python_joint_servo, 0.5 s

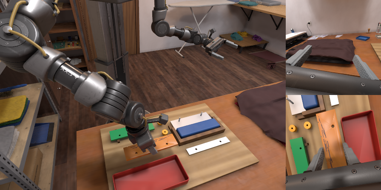R joints 22 58 -55 86 -43 -13 43, 423 -410 850, 22 28 -93, 78 -63 0, 49. L joints 1 -6 45 83 -65 -4 148, 529 295 969, 93 -37 -7, -36 -86 -37, 110. Torso joints 945. Base. Camera 580 -706 1364, -42 65 -64, 84 54 0
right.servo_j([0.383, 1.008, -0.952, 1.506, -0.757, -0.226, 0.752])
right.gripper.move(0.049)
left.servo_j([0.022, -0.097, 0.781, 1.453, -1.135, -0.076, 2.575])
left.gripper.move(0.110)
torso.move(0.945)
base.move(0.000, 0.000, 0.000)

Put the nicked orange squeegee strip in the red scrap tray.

right.servo_j([0.376, 1.017, -0.951, 1.471, -0.745, -0.194, 0.723])
right.gripper.move(0.038)
left.servo_j([0.022, -0.097, 0.781, 1.454, -1.135, -0.077, 2.575])
